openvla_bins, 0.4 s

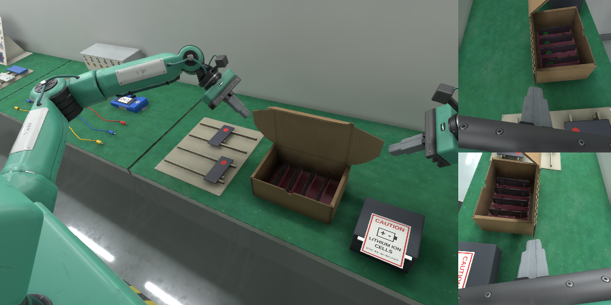R 371 -6 615, -46 28 84, 31 -84 45, 0. L 46 -113 798, 72 67 17, -62 73 -28, 0. Base. Camera 1449, -16 -71 -69

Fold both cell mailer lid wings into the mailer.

113 131 129 127 128 129 0 133 137 118 128 128 128 0 128 128 128
